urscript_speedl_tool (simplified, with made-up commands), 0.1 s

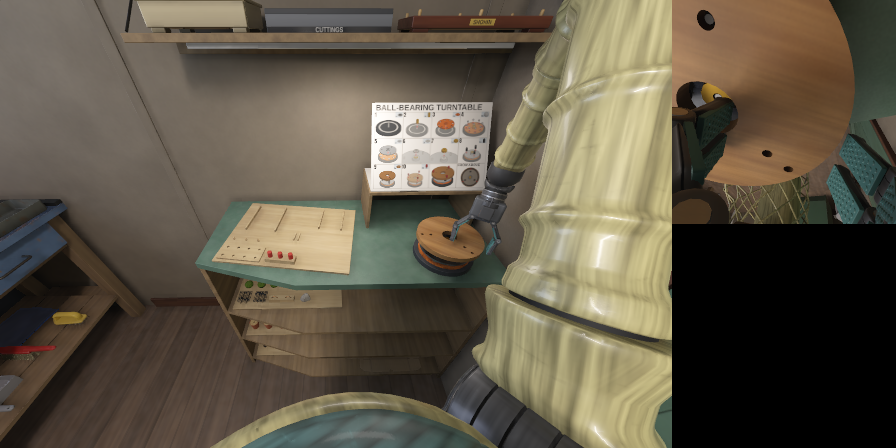R 428 512 535, -21 93 -29, 82 1 -57, 94. Camera 613, 0 63 78, 100 0 0

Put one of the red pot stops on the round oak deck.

speedl(in_tool([-0.025, 0.003, -0.090, 0.00, 0.00, 0.00]), a=5)
rq_move(42)
